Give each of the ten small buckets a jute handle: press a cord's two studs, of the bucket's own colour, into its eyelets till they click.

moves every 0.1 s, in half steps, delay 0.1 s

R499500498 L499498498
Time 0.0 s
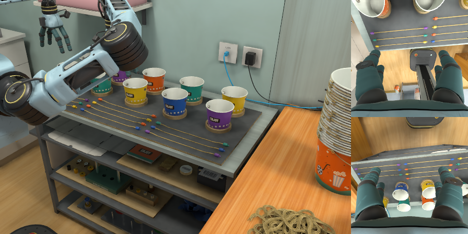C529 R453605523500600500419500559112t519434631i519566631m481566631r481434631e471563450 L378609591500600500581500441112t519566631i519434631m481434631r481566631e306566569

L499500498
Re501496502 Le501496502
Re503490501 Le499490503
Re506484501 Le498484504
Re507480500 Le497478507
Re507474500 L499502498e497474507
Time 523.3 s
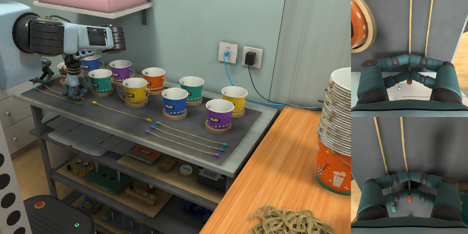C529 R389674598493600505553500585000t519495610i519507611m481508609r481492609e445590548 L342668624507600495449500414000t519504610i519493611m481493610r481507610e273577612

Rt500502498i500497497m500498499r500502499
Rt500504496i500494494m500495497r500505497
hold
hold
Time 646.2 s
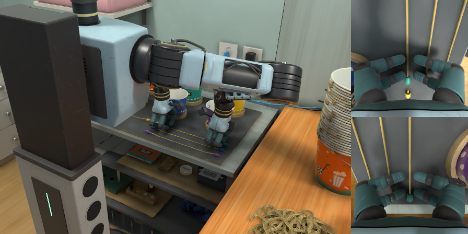C529 R540674509492600504550500587008t519488609i519513609m481514609r481486609e566583443 L492674536508600496449500414008t519512609i519488609m481487609r481513609e418598560

Rt500505500i500495500m500495501r500505501 Lt500495500i500505500m500505500r500495500
Rt500505500i500495500m500495500r500505500 Lt500495500i500505500m500505500r500495500
Rt500505500i500495500m500495500r500505500 Lt500495500i500505500m500505500r500495500
Ri500496500m500495500r500505500 Lt500495500i500505500m500505501r500495501
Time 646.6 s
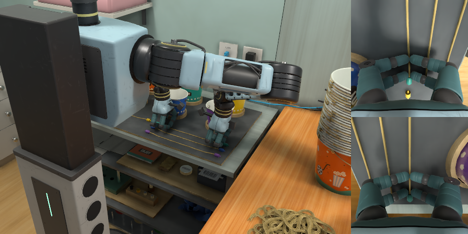C529 R540674509492600504550500587000t519493610i519508609m481509609r481491609e566583443 L492674536507600496449500414000t519507610i519492609m481491609r481508609e418598560

Rt500506500i500495500m500496501r500504501 Lt500494499i500505499m500499500r500500501
Rt500506499i500494499m500501500r500499500 Li500506499m500499500r500501500
Ri500493499m500501500r500499500 Li500507498
Rt500503497i500495496m500497499r500503499 Lt500497497i500504496m500503499r500497499
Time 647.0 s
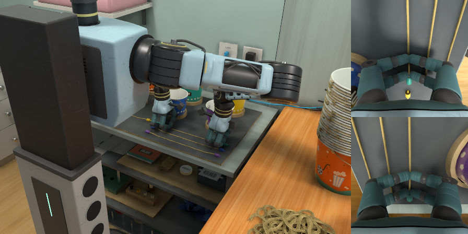C529 R540674509492600504550500587000t519496612i519507612m481508609r481492609e566583443 L492674536507600496449500414000t519505611i519493612m481491609r481508609e418598560

Rt500505495i500493494m500494498r500506498 Lt500496496i500506495m500505498r500495498
hold
Li500506495
L498500501
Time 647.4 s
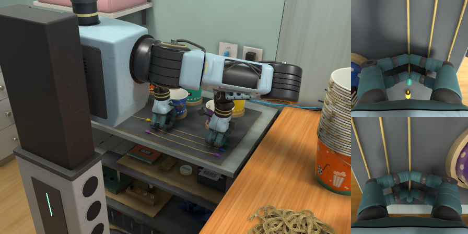C529 R540674509492600504550500587000t519496611i519507611m481507609r481493609e566583443 L492674536508600496449500414000t519504610i519493610m481492609r481507609e418598560

R496496497 L497494499
R495488496 L496488497
R495478494 L495478494
R493468490i500494495m500496497r500504497 L494468489i500505496m500503498r500497498
R489458488t500503497i500495496m500497498r500503498 L492458484t500497498i500504497
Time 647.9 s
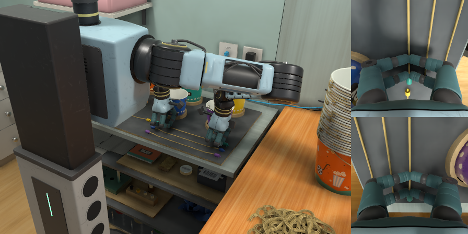C529 R540672508492600504550500586000t519496611i519507611m481507610r481493610e566583442 L492672536508600496449500414000t519504610i519493610m481492609r481507609e417597560

R486452487 L491452482
R486452487 L491452482i500505497
R487458489 L493458486
R491472491499502498500i500494496 L494472489t500497497
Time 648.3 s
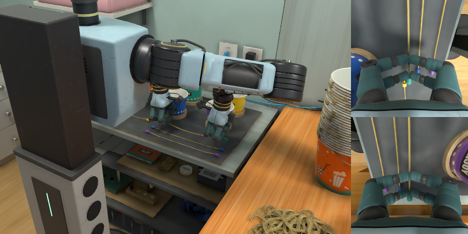C529 R538664506492600505550500586000t519496610i519507611m481507610r481493610e567580438 L491664533508600496449500414000t519504610i519493610m481492609r481507609e416594562

Rt500504497m500496497r500504497 Lt500496497i500506496m500504498r500496498
Ri500493496 Lm500504497r500496497
R497496499500500500500t500505497r500505497
hold
R497498499
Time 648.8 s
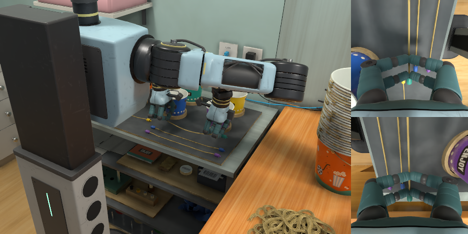C529 R537663506492600504551500586000t519496610i519507611m481507610r481493610e567580437 L491663532508600496449500414000t519504610i519493610m481492609r481507609e416593562

hold
Ri500493495
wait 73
R496490500504510498500 L496490497504498498500
R491480500506520499500 L495480498507498496500
R488468504511536499500 L490470498512498493500
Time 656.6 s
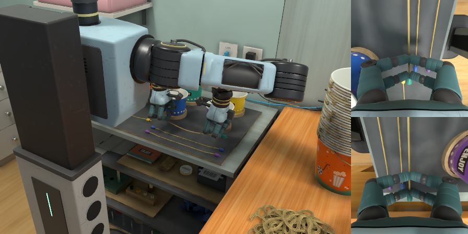C529 R537663506492600504551500586000t519496610i519507611m481507610r481493610e567580437 L491662532508600496449500414000t519504610i519493610m481492609r481507609e416593562

R485460506512546498500 L487464500514498493500
R485458510515556499500 L483460502516498492500
R484458513515564499500 L483460507518498491500
R485458519516572501500 L481462510518498491500
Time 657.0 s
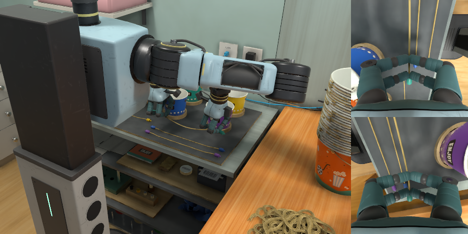C529 R535656507496599513572494569000t519496610i519507611m481507610r481493610e567578433 L489657533512599504450510414000t519504610i519493610m481492609r481507609e414589564

R483460524515580503500e503492505 L479462516518498491500
R482458530517588507500 L474462523519498492500
R477460534519594510500 L469462527519498492500
R477458537523600513500 L468464533520496492500
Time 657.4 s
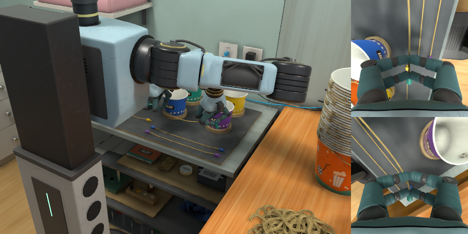C529 R533650511502597522594491532000t519496610i519507611m481507610r481493610e567577434 L486651536517598514452521415000t519504610i519493610m481492609r481507609e410586566

R477460537524604517500 L466466534520496492500
R477464537526606520500 L467468536520496492500
R477468537528606524500 L468470537521496493500
R477472537529604525500 L470474541521496493500
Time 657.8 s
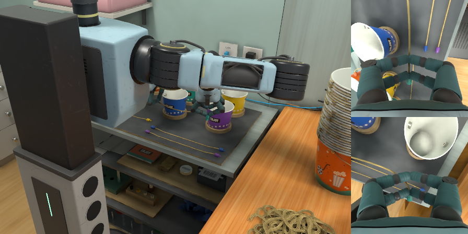C529 R530644517509594532597499476000t519496610i519507611m481507610r481493610e567579438 L481645541521595525455532417000t519504610i519493610m481492609r481507609e404582567

R478476536532602526500e497512538 L472480542521496493500
R482480539533600528500e497514538 L478482548520498492500
R484482547535598532500e494518544 L482484557520496492500
R489486556536596535500e492526545 L490486566520496492500
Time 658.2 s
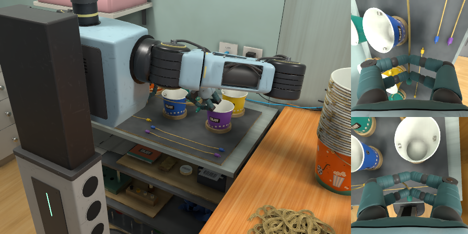C529 R527640524516590540569519430000t519496610i519507611m481507610r481493610e567581444 L477642549524590536458543420000t519504610i519493610m481492609r481507609e398580568

R491488565537594537500e491530548 L496488574521496493500
R498492573539590536500e487532552 L504488581521496493500
R501494579539584536500 L512490587520496492500
R508498584540576533500 L521494591520496492500
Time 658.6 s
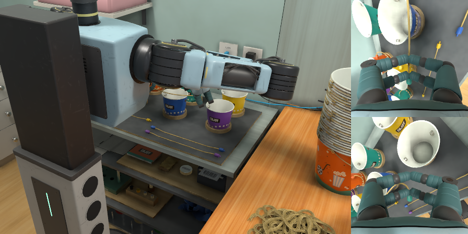C529 R526639535522585548521544413000t519496610i519507611m481507610r481493610e565586452 L477640561527585546462553425000t519504610i519493610m481492609r481507609e394578568

R514502592541570530500 L531498594522498491500
R525510604540562524500 L545502603522498491500
R535516615537554519500 L556510611521498489500
R540524615524540512500 L562522610
